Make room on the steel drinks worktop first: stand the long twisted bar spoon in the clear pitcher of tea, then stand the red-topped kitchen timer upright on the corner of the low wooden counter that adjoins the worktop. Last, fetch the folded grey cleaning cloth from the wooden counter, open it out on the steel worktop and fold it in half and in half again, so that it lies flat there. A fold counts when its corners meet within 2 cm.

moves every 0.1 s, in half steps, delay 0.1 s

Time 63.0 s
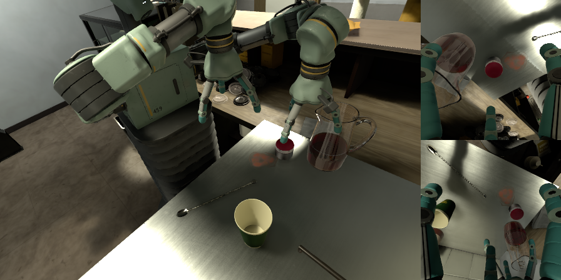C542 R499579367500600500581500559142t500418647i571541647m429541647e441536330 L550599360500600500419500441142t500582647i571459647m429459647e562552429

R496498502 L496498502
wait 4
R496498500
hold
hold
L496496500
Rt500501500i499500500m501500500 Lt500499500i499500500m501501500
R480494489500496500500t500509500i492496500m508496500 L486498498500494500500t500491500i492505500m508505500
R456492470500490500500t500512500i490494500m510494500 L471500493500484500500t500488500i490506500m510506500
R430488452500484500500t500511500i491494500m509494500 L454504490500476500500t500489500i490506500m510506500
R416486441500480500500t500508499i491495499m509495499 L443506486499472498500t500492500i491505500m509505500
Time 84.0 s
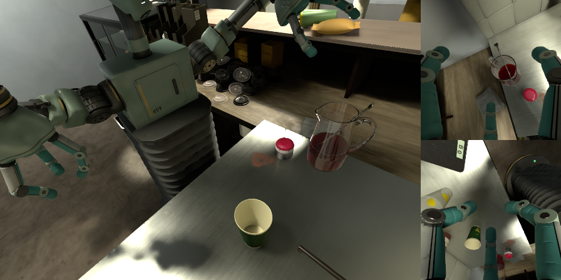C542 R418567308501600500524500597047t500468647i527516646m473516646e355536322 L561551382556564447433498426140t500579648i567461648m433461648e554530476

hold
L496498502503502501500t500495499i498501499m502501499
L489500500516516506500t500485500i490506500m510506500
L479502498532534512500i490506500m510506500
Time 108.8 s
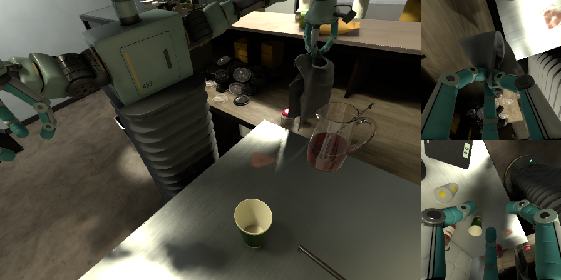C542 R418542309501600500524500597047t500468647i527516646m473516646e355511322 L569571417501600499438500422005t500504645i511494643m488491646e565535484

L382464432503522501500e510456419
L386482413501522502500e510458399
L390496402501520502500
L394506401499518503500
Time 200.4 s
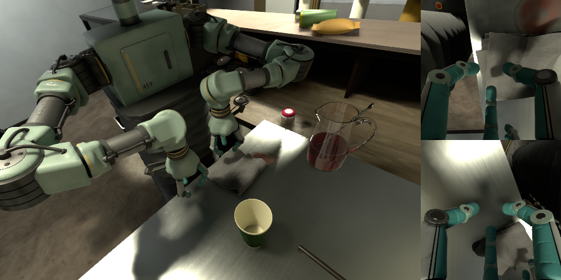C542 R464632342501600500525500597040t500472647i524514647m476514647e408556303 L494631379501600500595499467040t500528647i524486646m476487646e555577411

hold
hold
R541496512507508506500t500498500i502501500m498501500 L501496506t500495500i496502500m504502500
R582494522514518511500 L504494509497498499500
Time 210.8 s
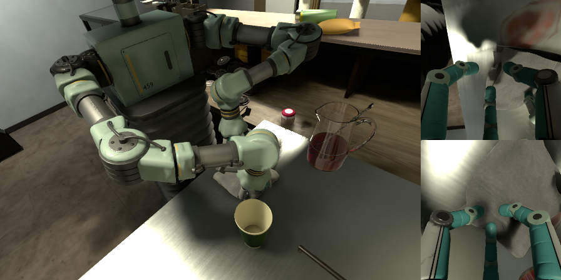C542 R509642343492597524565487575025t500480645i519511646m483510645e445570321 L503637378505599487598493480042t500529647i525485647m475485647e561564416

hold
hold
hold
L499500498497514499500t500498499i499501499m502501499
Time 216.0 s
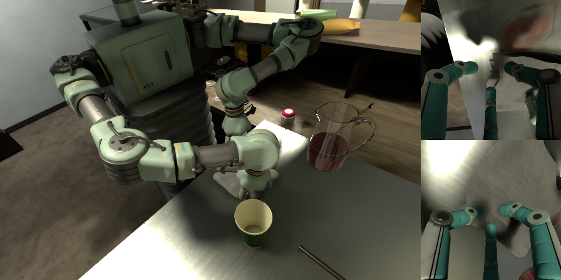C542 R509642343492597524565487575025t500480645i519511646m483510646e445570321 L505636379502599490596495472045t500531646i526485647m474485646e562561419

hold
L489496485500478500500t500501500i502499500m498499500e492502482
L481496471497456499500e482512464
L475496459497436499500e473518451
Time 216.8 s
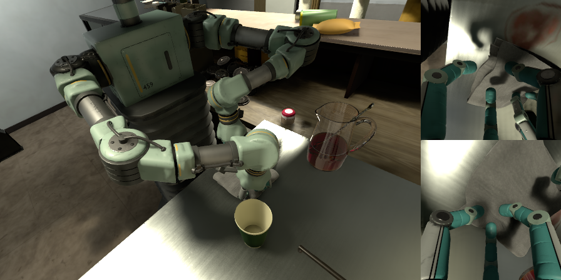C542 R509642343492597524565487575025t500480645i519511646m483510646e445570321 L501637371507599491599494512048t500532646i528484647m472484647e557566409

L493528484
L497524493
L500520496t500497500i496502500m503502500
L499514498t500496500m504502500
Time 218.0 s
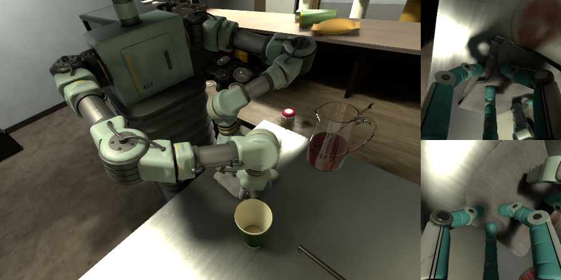C542 R509642343492597524565487575025t500480645i519511646m483510646e445570321 L501642368508599491599494516030t500524647i518490647m479486648e555570408

L501500497t500494500i495503500m506505499
L501500497t500494500i494503500m506505499
L501500497t500493499i494503499m506505499
L501500497t500498499i494504499m501503499
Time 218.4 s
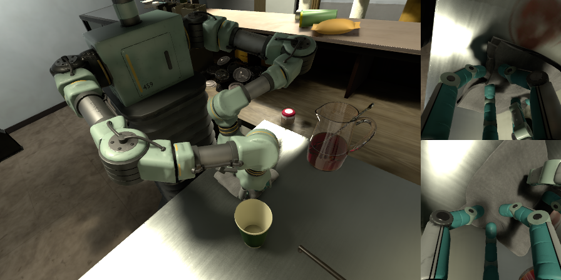C542 R509642343492597524565487575025t500480645i519511646m483510646e445570321 L501642367508599490599494516022t500520648i513492648m482487648e555570408

Li494504499
L501500497i494504499
Li493504499
L501498497i493504498
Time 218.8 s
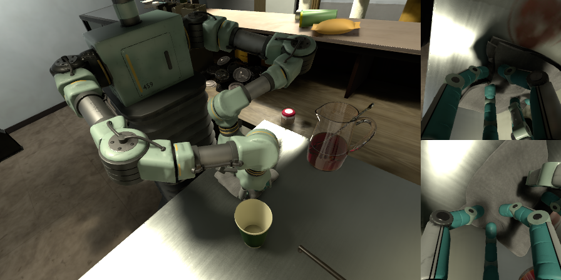C542 R509642343492597524565487575025t500480645i519511646m483510646e445570321 L501642367508599491599494515020t500521647i510495648m481488647e555570408

L501498497i493504498
Li492504498
Lt500497499i496502498m503502499
L500500500t500487494i484509489m515509492
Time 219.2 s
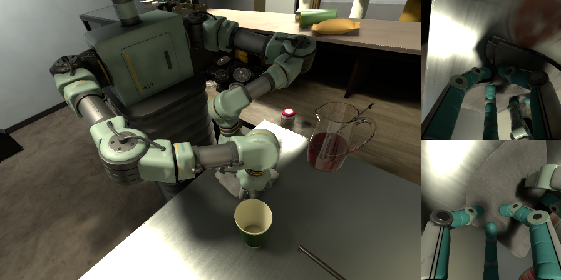C542 R509642343492597524565487575025t500480645i519511646m483510646e445570321 L502642366508599491599494515018t500521647i507496649m481489647e555569408

Lt500477488i473516477m527516482
Lt500472483i467519468m533520474
Lt500478487i472516473m529516478
hold
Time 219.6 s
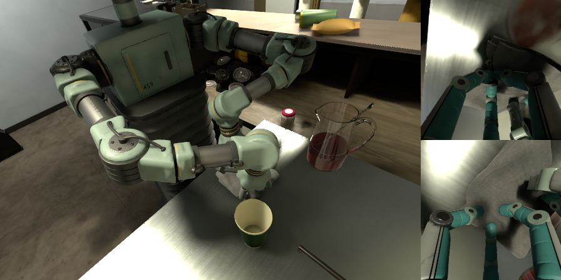C542 R509642343492597524565487575025t500480645i519511646m483510646e445570321 L502642366508599491599494515003t500512644i502499644m487494644e555570408

hold
hold
L498492501
L499484503
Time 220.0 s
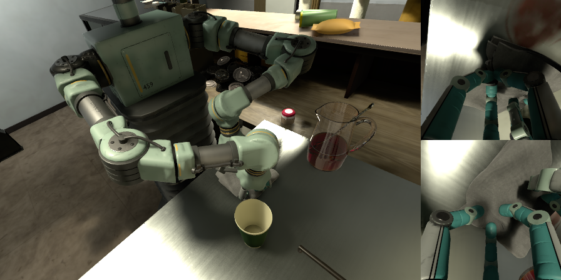C542 R509642343492597524565487575025t500480645i519511646m483510646e445570321 L502642366508599491599494516003t500512644i502499644m487494644e555569408

L499478503
L501476502
L501474502
L501474502
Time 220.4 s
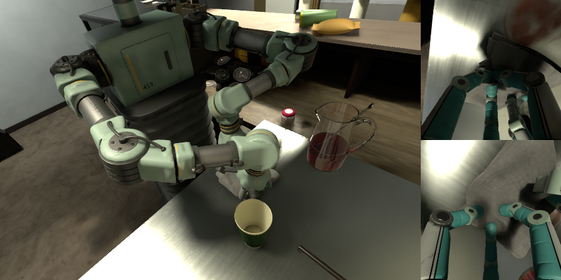C542 R509642343492597524565487575025t500480645i519511646m483510646e445570321 L502639366508599491599494516002t500512644i501500644m487494644e556567408

L499480503
hold
hold
hold
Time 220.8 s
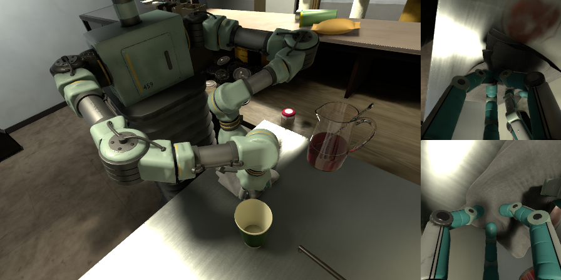C542 R509642343492597524565487575025t500480645i519511646m483510646e445570321 L502637367508599491599494515002t500512644i501500644m487494644e556566408

hold
L504494505
L510492508
L517488512
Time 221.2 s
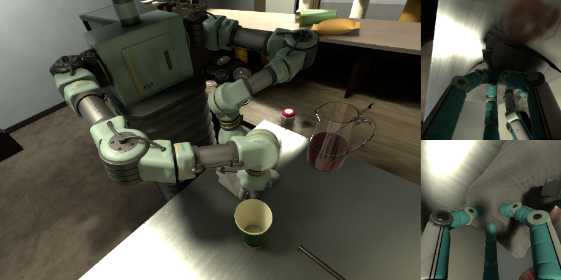C542 R509642343492597524565487575025t500480645i519511646m483510646e445570321 L503637367508599491599494516002t500512644i501500644m487494644e557566409

L519488513
L520486515
R496498500 L519486513
R497488497 L513490509
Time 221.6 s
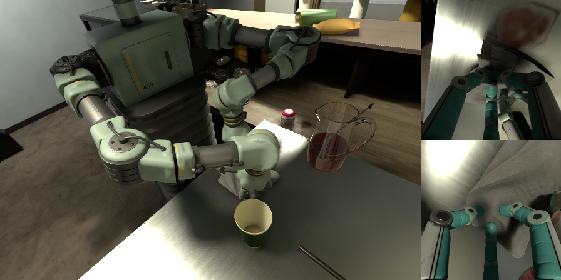C542 R509642343492597524565487575026t500480645i520511646m483510646e445570321 L507635369508599491599494516002t500512644i501500644m487494644e559564413

R496474495
R495462494
R490456493
R476454491497502497500
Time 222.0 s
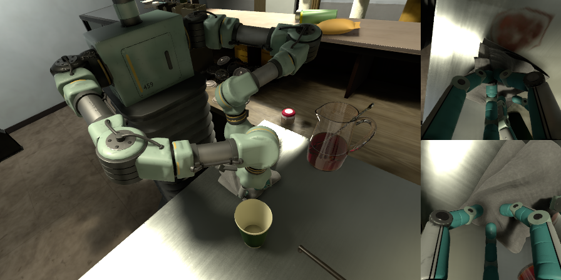C542 R508638342492597524565487575028t500478646i520512646m482511646e444567320 L508635370508599491599494515002t500512644i501500644m487494644e560564414

R458456490493506494500t500495501i503502501m495503501
R437462487491508489500t500492501i506503501m492504501
R419468486487510486500i506503500m493504500
R408476491486510482500
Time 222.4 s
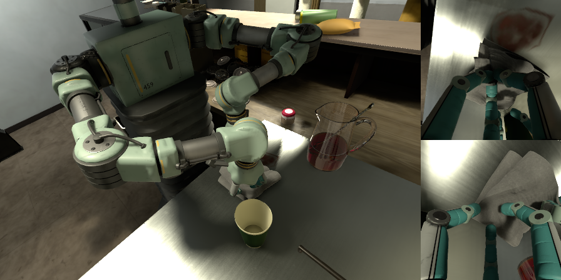C542 R501632340497598520567487573040t500472647i524514647m476514647e435563313 L508635370508599491599494516002t500512644i501500644m487494644e560564414

R406480501485512481500
R410486519486512484500
R416494538491514489500
R427504557492516493500
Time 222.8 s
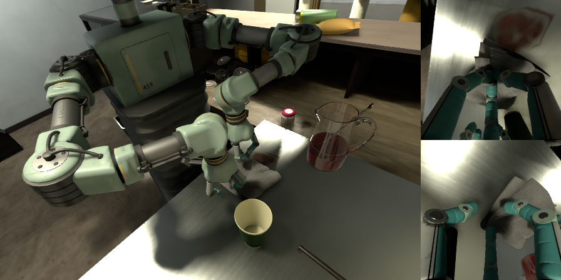C542 R487630341507599512570487570044t500470647i526515646m474515646e419563307 L507634369508599491599494516002t500512644i501500644m487494644e560564414

R438508563495516494500
R458508552
hold
hold
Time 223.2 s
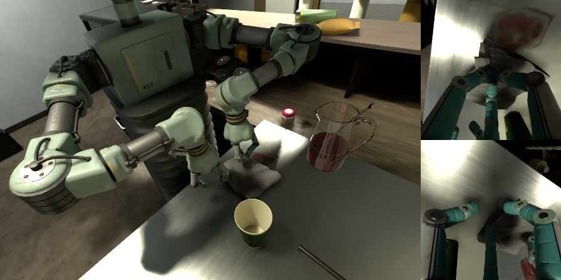C542 R480631349511599509575486565044t500470647i526515646m474515646e415566306 L507635370508599491599494516002t500512644i501500644m487494644e560564414

hold
hold
hold
Rt500505502i497499502m502498502
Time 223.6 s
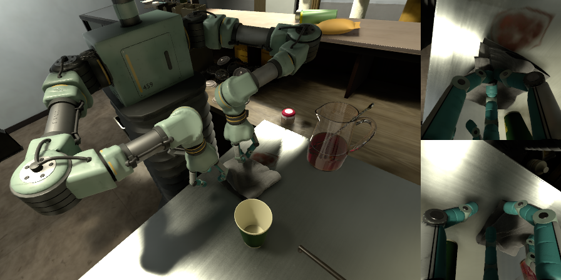C542 R479632349511599509575486565044t500470647i526515646m474515646e415566306 L508635369508599491599494516002t500512644i501500644m487494644e560564414

Rt500528500i494499506m505497506
Rt500548493i489498508m508495508
Rt500553484i492500507m510494507
Ri491498503
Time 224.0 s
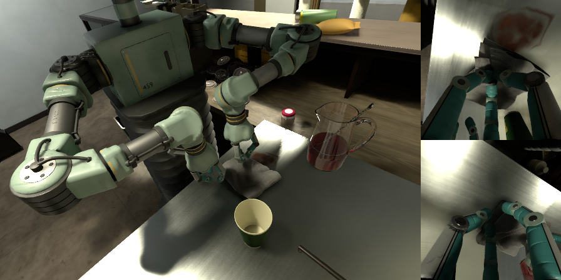C542 R479632349510599509575486565025t500512644i520515655m478512655e415566306 L507635370508599491599494515002t500512644i501500644m487494644e560564414

hold
Rt500506496i495498500m503498499
Rt500499501i495497497m504497496
Rt500492505i495494486m505497485
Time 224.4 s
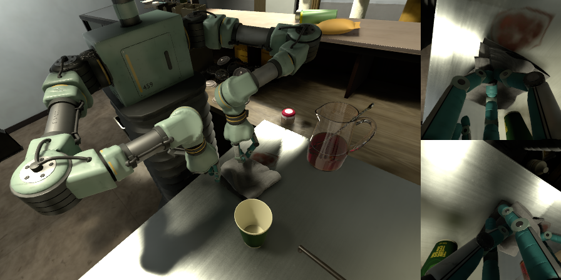C542 R479632349510599509575486565027t500529633i513513655m486508655e415566306 L507635370508599491599494516002t500512644i501500644m487494644e560564414

Rt500478511i497494467m501500467
Rt500476512i506499458m498502459
Rt500481508i510503467m493505467
Rt500485508m496505480
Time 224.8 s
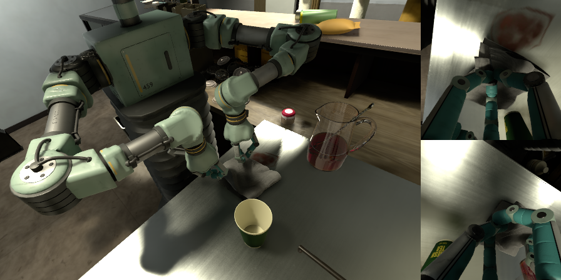C542 R479632349510599509575486565011t500510643i514507617m487506617e415566306 L507635370508599491599494516002t500512644i501500644m487494644e560564414

Rt500491504i503503495m497503495
Rt500495502i501501497m498501498
R499500503501500497500
R504514509508500488500
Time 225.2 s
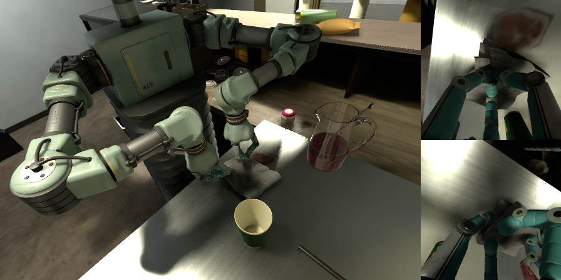C542 R479632349511599509575486565009t500501647i516509609m484509609e415566306 L508635370508599491599494516002t500512644i501500644m487494644e560564414

R509532516514502478500t500499500
R514546522521502469500
R517550523524502465500
R516546521521500469500e445574509
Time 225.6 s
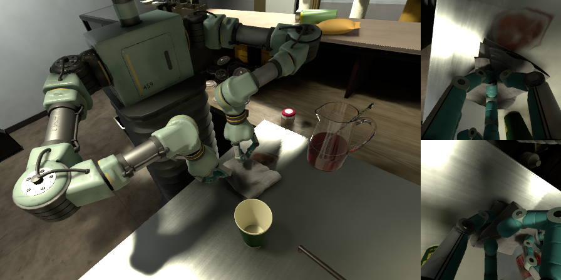C542 R482638352524595518572470563009t500500647i516509608m484509609e408576306 L508635370508599491599494516002t500512644i501500644m487494644e560564414

R515540519515500476500
R514534516509500485500
R513528514
R509522509
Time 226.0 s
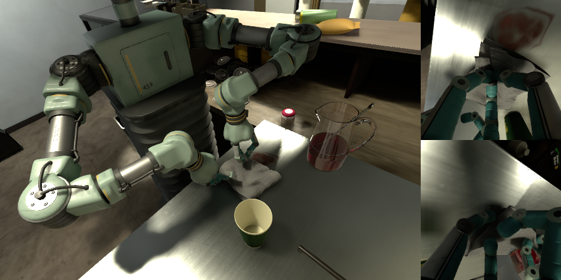C542 R485644355534591525568458560009t500500647i516509608m484509609e403584308 L507635369508599491599494516002t500512644i501500644m487494644e560564414

R505516506 L499498503
R500510504 L496502502
L494508501
L491514500
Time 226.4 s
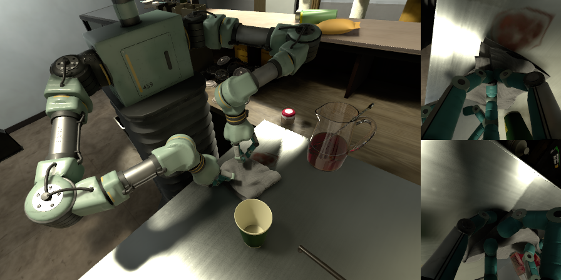C542 R485646355534591525568458560010t500503645i516509608m484509609e403586308 L507635370508599491599494516002t500512644i501500644m487494644e559564414

Rt500497502 L493516499t500481488i473515475m527514480
Rt500496502 Lt500490493i484509485m518509487
Rt500495502 Lt500507501i508495499m499498499
Lt500520503i526485503m485490503
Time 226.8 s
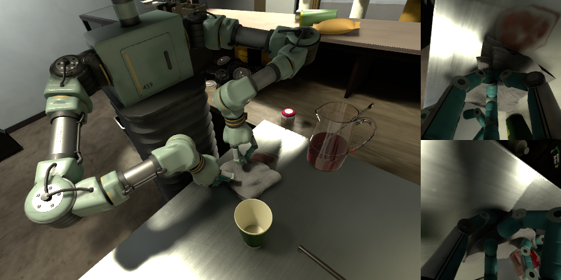C542 R485646355534591525568458560010t500503645i516509608m484509609e403586308 L506637369508599491599494516005t500513643i503500643m487494643e559566413

Rt500494503 Lt500522503i528482503m482488503
Lt500518502i525483503m482489503
Rt500494504 Lt500507501i511493501m492495501
Li503498500
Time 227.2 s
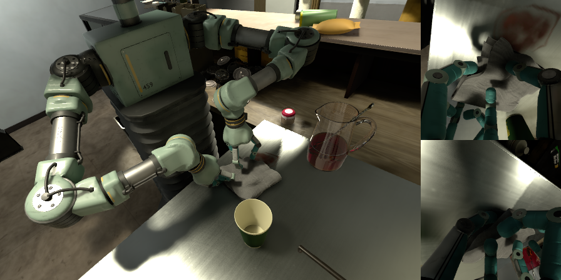C542 R485646355534591525568458560010t500502645i516509608m484509609e403586308 L506637369508599491599494516054t500535646i530482646m470483647e559566413

Rt500493504 Lt500499500
hold
Lm501500500
Rt500492504
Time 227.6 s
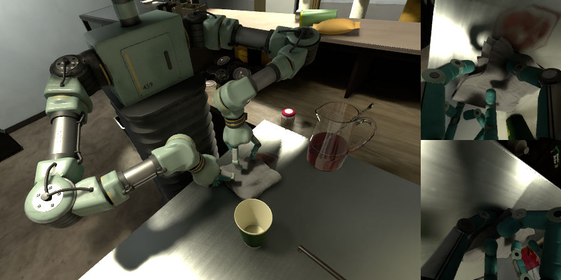C542 R486646355534590525568458560010t500502646i516509608m484509609e403586308 L506637369508599491599494516053t500534646i530482647m470483647e559566413

hold
Rt500492504
hold
Rt500491504
